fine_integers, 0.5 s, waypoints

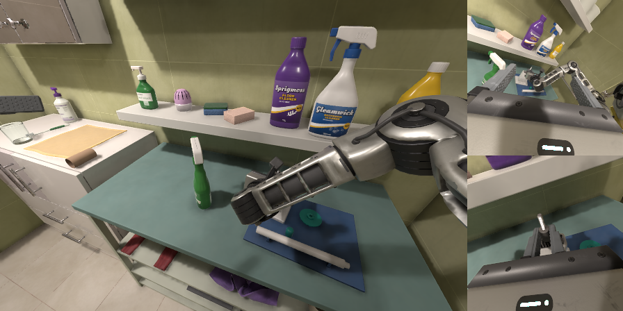R 543 -113 170, 83 -47 -28, -49 -87 1, 18. L 299 253 470, 60 -79 -11, -70 -59 40, 110. Base. Camera 129 4 512, 84 4 -55, 5 -100 0
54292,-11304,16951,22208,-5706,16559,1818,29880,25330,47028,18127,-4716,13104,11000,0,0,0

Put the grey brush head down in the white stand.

54254,-11302,15618,22220,-5744,16594,4218,29872,25334,47021,18122,-4717,13103,11000,14,-2,0
